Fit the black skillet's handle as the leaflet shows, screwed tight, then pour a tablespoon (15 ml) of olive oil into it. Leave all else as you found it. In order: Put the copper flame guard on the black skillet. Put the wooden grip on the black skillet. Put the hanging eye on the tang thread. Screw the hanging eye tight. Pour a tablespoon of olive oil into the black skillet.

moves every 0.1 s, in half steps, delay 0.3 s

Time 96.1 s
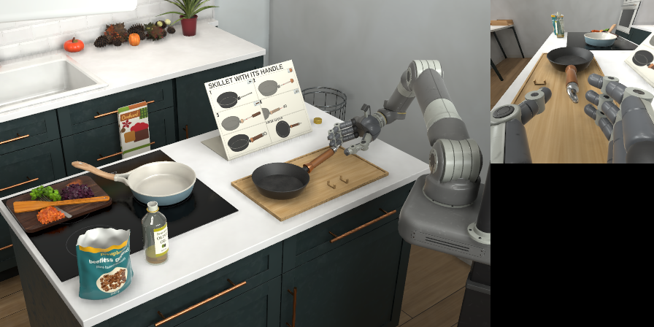C529 R586776770421528446445504583056t500454676i530534678m500533678r470534678e641693732

Rt500503499i500499500m500499500r500499500
Rt500508498i500498499m500498499r500498499
Rt500501500i500503500m500503500r500503500
Rt500500501
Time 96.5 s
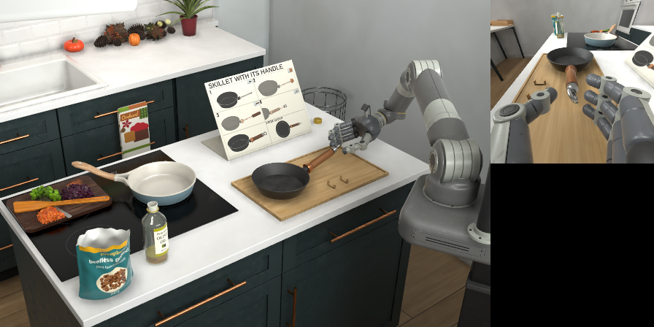C529 R586776770421528446445504583044t500463676i530530678m500530678r470530678e641693732

hold
Rm500501501
hold
hold
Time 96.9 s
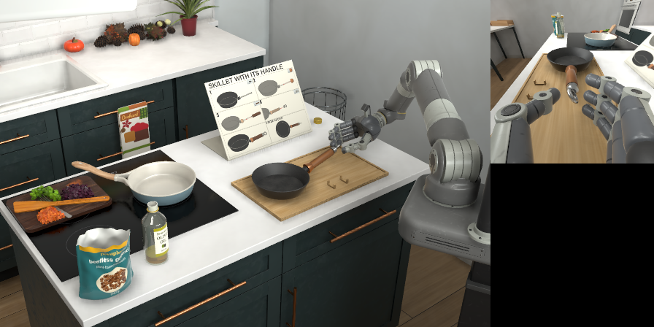C529 R586776770421528446445504583040t500467675i530531678m500531677r470531678e641693732

hold
Rt500501500m500499500
Rt500509500i500492501m500490500r500492501
Rt500512500i500489501m500488500r500489501
Rt500512500i500488500m500487500r500488500
Rt500503499i500498499m500498499r500498499
Rt500510497i500494498m500494498r500495498
Rt500501500i500499500m500499500r500499500
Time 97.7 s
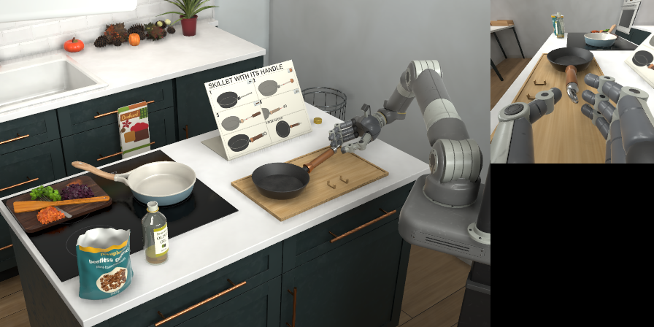C529 R586776770421528446445504583029t500472676i530526679m500525678r470526679e641693732

Rt500509498i500495499m500494499r500494499
Rt500513495i500492498m500492498r500492498
Rt500517493i500490497m500490497r500490497
Rt500508497i500496499m500494498r500496499
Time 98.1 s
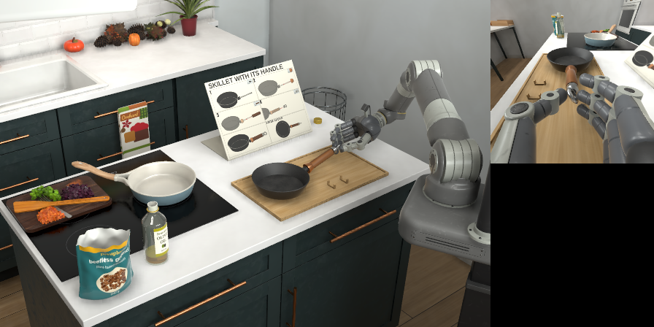C529 R586776770421528446445504583014t500480674i530519677m500518677r470520677e641693732

Rt500501500m500497499
Ri500501501m500498500r500501501
Rt500497502i500502502m500500501r500502502
Rt500495503i500503502m500501501r500503502
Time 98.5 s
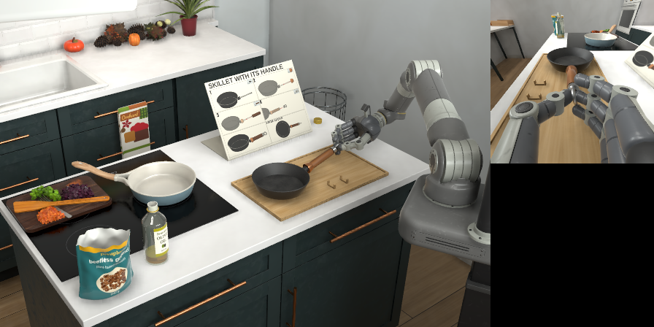C529 R586776770421528446445504583000t500490671i530511675m500512676r470511675e641693732

hold
Rt500497501i500501500
Rt500492502i500506501m500509501r500506501
Rt500484501i500514501m500519501r500515501
Rt500483501i500516500m500520500r500516500
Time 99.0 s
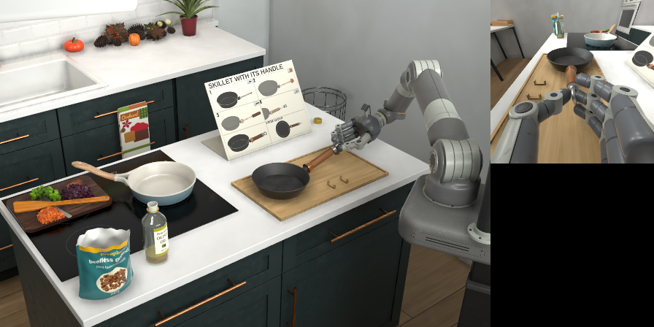C529 R586776770421528446445504583004t500485675i530514678m500513677r470514677e641693732

Rt500487500i500512500m500512500r500512500
Rm500504500
hold
hold
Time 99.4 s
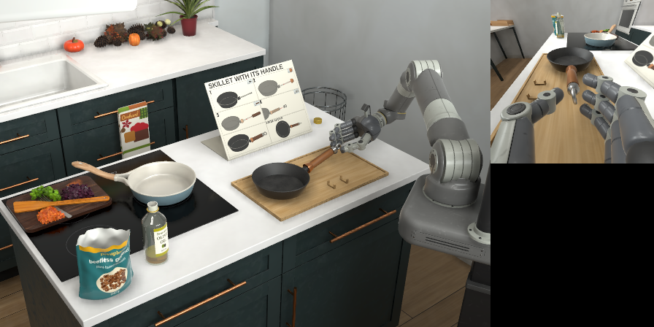C529 R586776770421528446445504583036t500471676i530528678m500530678r470528678e641693732

R497500503511490511500
R494500504522482520500
R496502505534482527500
R499500502546484534500
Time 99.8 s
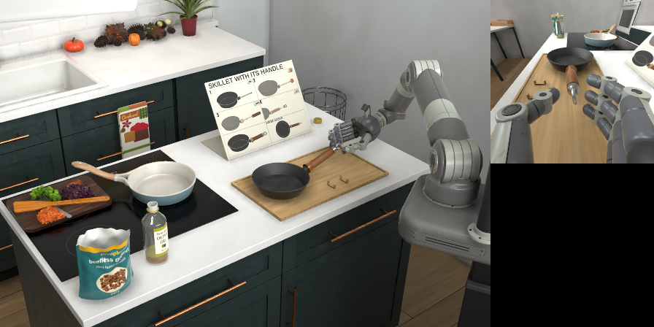C529 R586776770421527445444503583042t500466676i530531678m500532678r470531678e641693732

R501498498558480544500
R501498498566478549500
R500500500569476553500
R500500500571476553500
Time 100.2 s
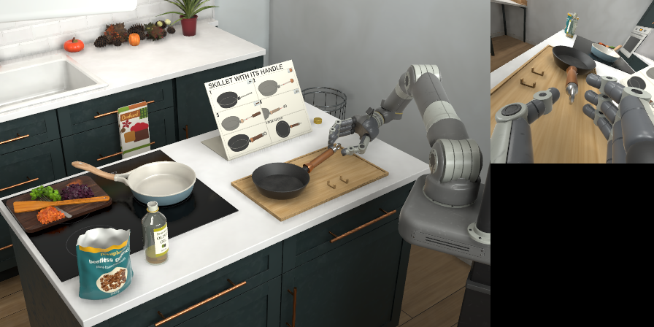C529 R585776771423526442437465569042t500466676i530531678m500532678r470531678e641697733

R500500500573476554500
R498500499573476554500
R498500499573476554500e483500499
R501500498575476555500
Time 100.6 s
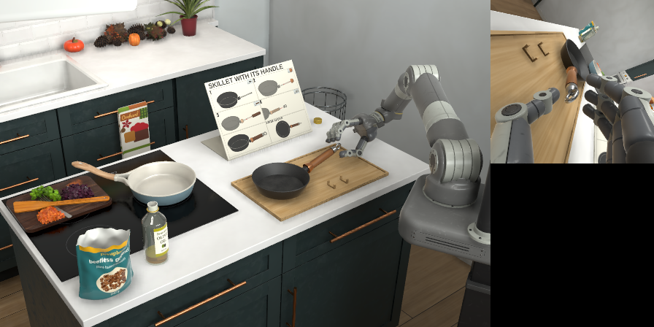C529 R585776771423526442454415524042t500466676i530531678m500532678r470531678e640697733

R501500498575476555500
R501500498573476554500
R498500499573476554500
R498500499573476554500
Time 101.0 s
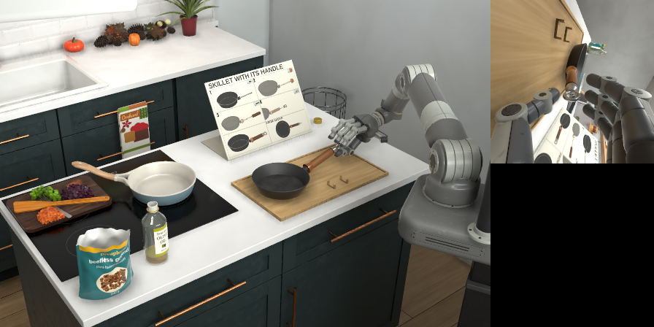C529 R585776771423526442495406465042t500466676i530531678m500532678r470531678e638697733

R500500500573476554500
R502500501573476554500
R500500500573476554500
R498500499575474555500
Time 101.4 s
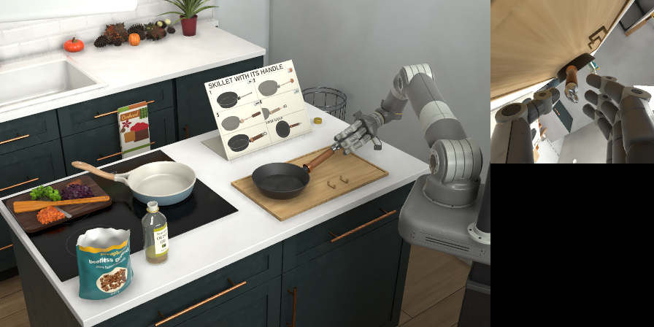C529 R585776771423526442539446425042t500466676i530531678m500532678r470531678e636697733

R501500498576474556500
R500500500578476558500
R500500500578474558500
R500500500576474556500
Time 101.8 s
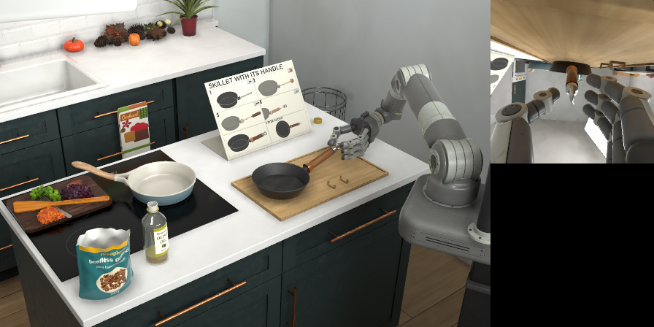C529 R585776771423526442563515424042t500466676i530531678m500532678r470531678e634698733

R500500500576474558500
R501500498576474558500
R500500500576474558500e477508497
R498500499576474558500
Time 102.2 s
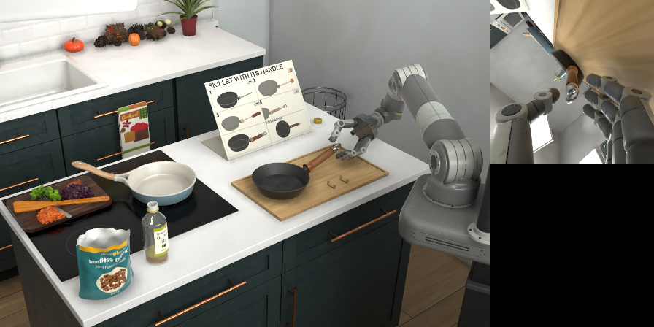C529 R585776771423526442553577465042t500466676i530531678m500532678r470531678e631698732

R498500499578476558500
R500500500578476558500
R500500500576474556500
R498500499576474556500
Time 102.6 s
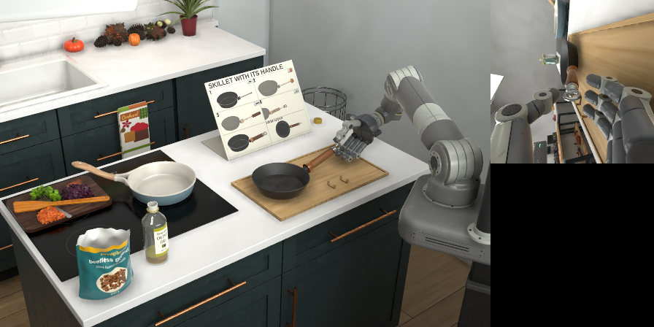C529 R585776771423526442512596526042t500466676i530531678m500532678r470531678e627700732

R498500499569476553500
R501500498558480544500
R500500500540486530500
R500500500518494514500
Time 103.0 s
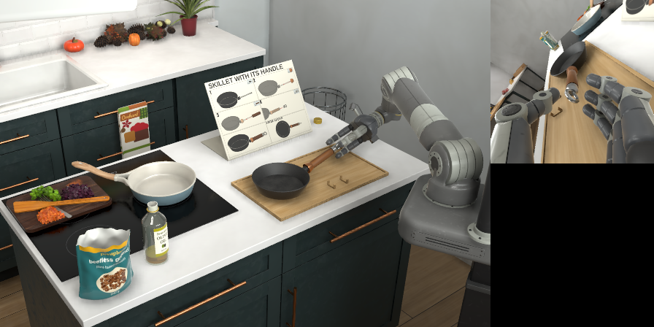C529 R585776771422526443466560573042t500466676i530531678m500532678r470531678e623701731

R500500500503498503500
hold
hold
R500498500508498506500
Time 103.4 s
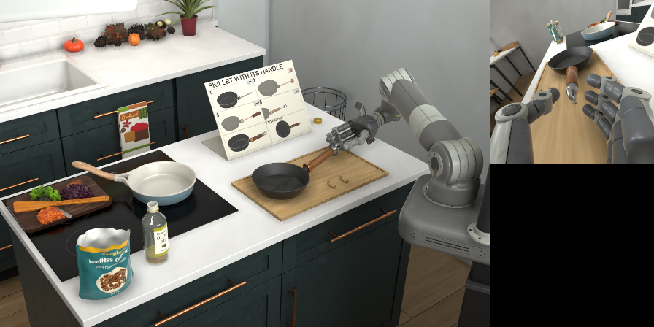C529 R585776771423526442451533581042t500466676i530531678m500532678r470531678e622702731

R500498500515496511500
R501500498510496506500
hold
hold
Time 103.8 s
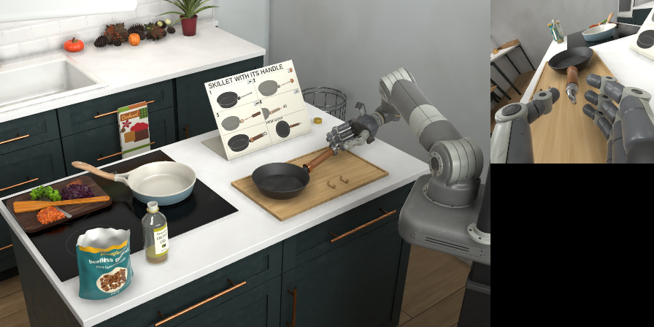C529 R585776771423526442449528581042t500466676i530531678m500532678r470531678e622702731

R500500500496502498500t500504500i500496500m500496500r500496500
R500500500493502495500t500512500i500488500m500488500r500488500
R500500500489504491500i500488500m500488500r500488500
R500500500483506489500t500511500i500489500m500489500r500489500
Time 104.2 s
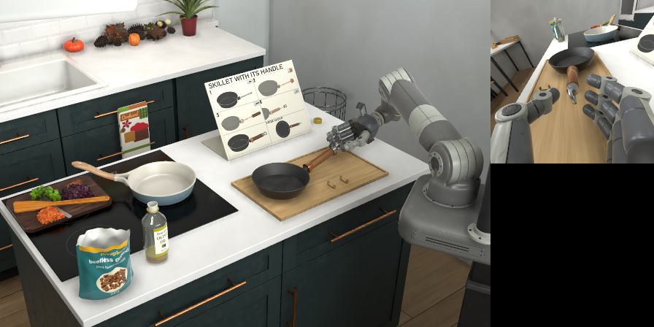C529 R585776771423526442447525581042t500466676i530531678m500532678r470531678e621702731

R500498500475508483500t500505498i500497499m500497499r500497499
R500498500465512475500t500502500i500497500m500497500r500497500
R500500500449518461500t500504499i500497499m500497499r500497499e517488501
R500500500435522449500t500510496i500494498m500494498r500493498
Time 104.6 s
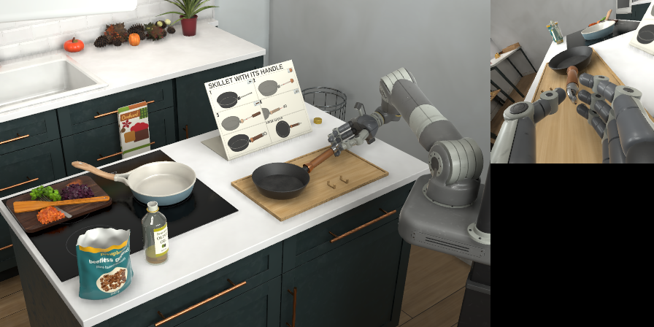C529 R585776771423526442453538579017t500478676i530519678m500519678r470519678e622702731

R500500500427524446500t500514494i500493497m500492497r500492497
R498500499425524445500t500512495i500495498r500495498
R500500500426526443500t500507498m500495499
R502500501426526443500t500502500i500499501r500500501
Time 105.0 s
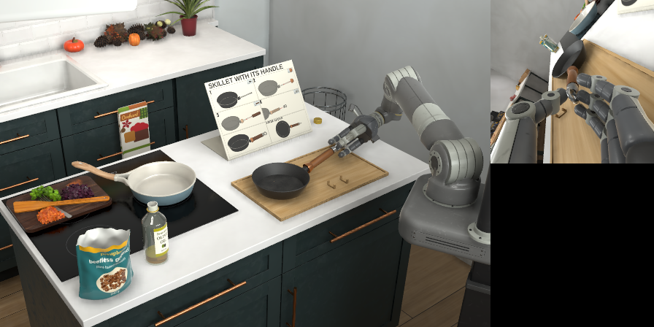C529 R585776771423526442483580558011t500482674i530514677m500517677r470514677e626700732

R502500501425524445500t500500501i500500501m500499500
R502500501425524445500t500499501i500501501m500499500r500501501
R503500499426526443500i500501501m500500501
R501500498426526443500t500498501m500501501r500501501
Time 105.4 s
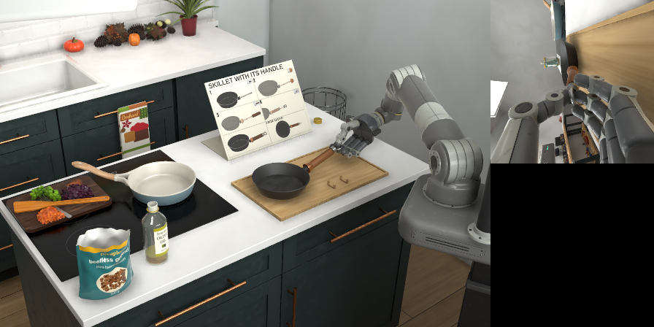C529 R585776771423526442529596504001t500488673i530511676m500513676r470511676e629699732

R500500500425524445500t500498501i500502501r500502501
R500500500425524445500t500498502
R500500500426524443500t500498501m500501500
R498500499426524443500
